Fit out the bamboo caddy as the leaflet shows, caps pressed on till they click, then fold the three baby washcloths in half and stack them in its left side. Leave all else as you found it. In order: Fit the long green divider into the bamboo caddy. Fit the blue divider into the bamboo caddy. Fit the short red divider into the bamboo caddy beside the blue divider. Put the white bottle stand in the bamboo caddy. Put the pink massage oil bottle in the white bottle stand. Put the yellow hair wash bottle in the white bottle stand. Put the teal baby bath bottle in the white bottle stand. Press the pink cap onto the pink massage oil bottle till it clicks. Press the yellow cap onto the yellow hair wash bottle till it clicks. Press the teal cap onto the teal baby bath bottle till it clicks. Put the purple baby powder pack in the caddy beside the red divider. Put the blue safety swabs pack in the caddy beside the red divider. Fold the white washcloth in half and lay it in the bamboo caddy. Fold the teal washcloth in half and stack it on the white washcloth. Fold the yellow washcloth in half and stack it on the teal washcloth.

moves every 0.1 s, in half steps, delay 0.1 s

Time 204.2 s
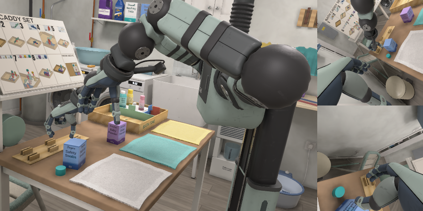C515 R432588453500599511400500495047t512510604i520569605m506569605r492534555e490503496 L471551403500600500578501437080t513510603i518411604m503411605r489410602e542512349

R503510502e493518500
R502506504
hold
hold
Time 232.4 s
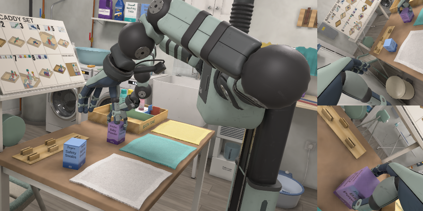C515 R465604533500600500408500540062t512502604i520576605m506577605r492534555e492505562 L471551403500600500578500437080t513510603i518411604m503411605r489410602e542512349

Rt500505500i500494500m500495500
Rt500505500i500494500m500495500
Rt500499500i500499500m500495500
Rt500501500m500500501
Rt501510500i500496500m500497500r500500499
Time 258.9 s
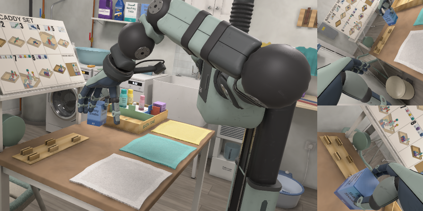C515 R447578515500600500403500523049t513508605i520570605m505570605r492536547e499479545 L471551403500600500578501437080t513510603i518411604m503411605r489410602e542512349

R519496581500504500500
R518494580500504500500e538510574
R518494580500504500500
R522496580500504500500
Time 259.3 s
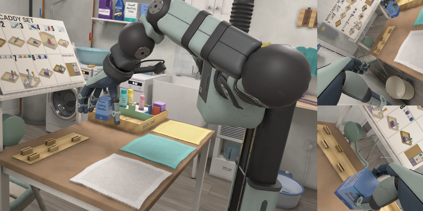C515 R451577532500600499403500526049t513508605i520570605m505570605r492536547e507479560 L471551403500600500578501437080t513510603i518411604m503411605r489410602e542512349

R526494578500504500500
R531494577503504499500
R535496574503506499500
R537496571500506500500
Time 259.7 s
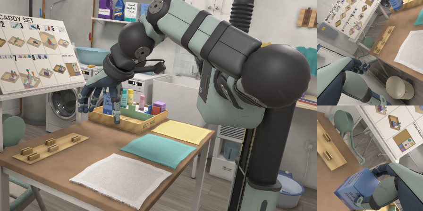C515 R456577549500600500404500529049t513508605i520570605m505570605r492536547e519482575 L471551403500600500578501437080t513510603i518411604m503411605r489410602e542512349

R538496569500504500500
R531496553500504500500e557530545
R521498536
R515498525
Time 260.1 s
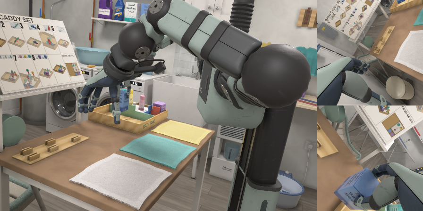C515 R463576563500600499405500532049t513508605i520570605m505570605r492536547e533488587 L471551403500600500578501437080t513510603i518411604m503411605r489410602e542512349

R514500520e516482493
R514502520501502498500e492416439
R521494538500504500500e487394411
R532490556500504500500e497416419
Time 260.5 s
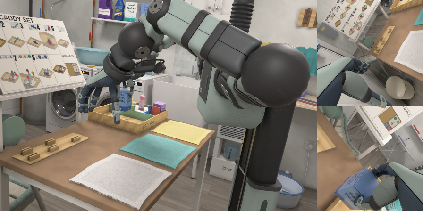C515 R466577568501600500406501533049t513508605i520570605m505570605r492536547e536482584 L471551403500600500578500437080t513510603i518411604m503411605r489410602e542512349

R537492566499504502500e501448443
R541494573499504502500e502470462
R541494573499504502500e503482476
R542496567500504500500e501490487
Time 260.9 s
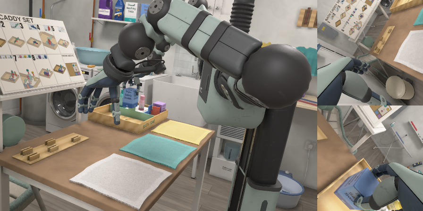C515 R473575581500600500407501536049t513508605i520570605m505570605r492536547e536468570 L471551403500600500578500437080t513510603i518411604m503411605r489410602e542512349

R544500559500504500500e498494492
R546500553500504500500e492496490
R548500549e487498490
R549498547502502501500e484502495
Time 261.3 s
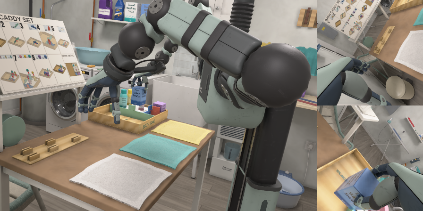C515 R482575595500600499408500539049t513508605i520570605m505570605r492536547e536467568 L471551403500600500578500437080t513510603i518411604m503411605r489410602e542512349

R549498547e482504499
R549500547500502500500e479508504
R545502545501504498500i500488499m499488497e479514508
R540504542e481516512
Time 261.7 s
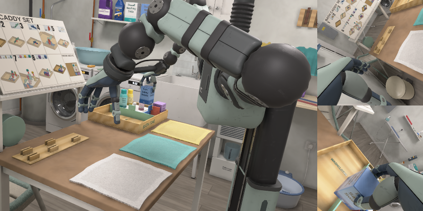C515 R493575605500600500408500540049t513508605i520570605m505570605r492536547e533467567 L471551403500600500578500437080t513510603i518411604m503411605r489410602e542512349

R532506535e486518515
R524508526e489516514
R518510517e489516514
R512514514e488518516
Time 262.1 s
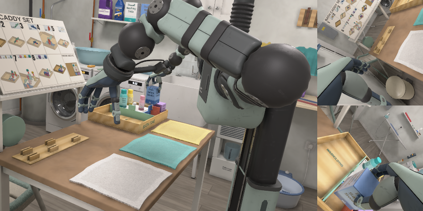C515 R499576613501600500409500541049t513508605i520570605m505570605r492536547e530471570 L471551403500600500578500437080t513510603i518411604m503411605r489410602e542512349

R509516512e486520515
R507518509e486520512
R505518503e484518511
R504516500e483516509
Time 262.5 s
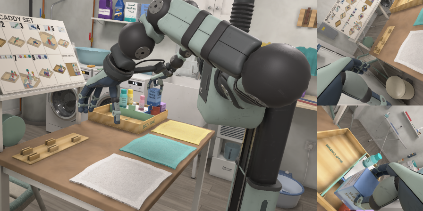C515 R501580616500600500409500541049t513508605i520570605m505570605r492536547e527475573 L471551403500600500578500437080t513510603i518411604m503411605r489410602e542512349

R501512498e484514504
R501510498e482514503
R503506499e487510502
R503502499e495506501
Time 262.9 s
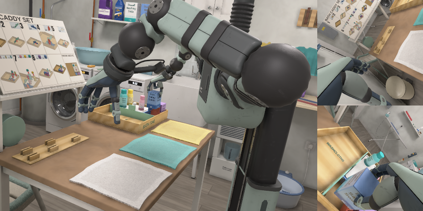C515 R501583616500600500409500541049t513508605i520570605m505570605r492536547e523478575 L471551403500600500578500437080t513510603i518411604m503411605r489410602e542512349

hold
hold
hold
hold
R502498497
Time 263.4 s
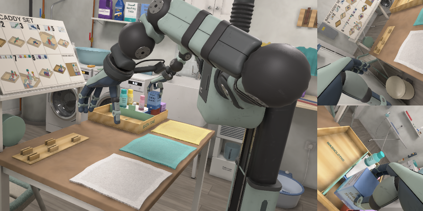C515 R501583616500600501409500541049t513508605i520570605m505570605r492536547e523479575 L471551403500600500578500437080t513510603i518411604m503411605r489410602e542512349

hold
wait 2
R503500499
R503502499
R502506501
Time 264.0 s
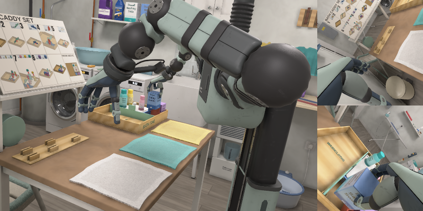C515 R501583615500600501409500541049t513508605i520570605m505570605r492536547e523478575 L471551403500600500578500437080t513510603i518411604m503411605r489410602e542512349

R502508501
R503510499
R503510499
R503510499
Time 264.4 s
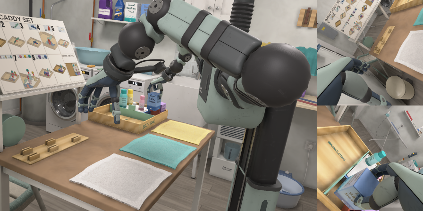C515 R502585616501600500409500541049t513508605i520570605m505570605r492536547e523480576 L471551403500600500578500437080t513510603i518411604m503411605r489410602e542512349

R500510500
R500510500
R503508499
R503508499500498500500
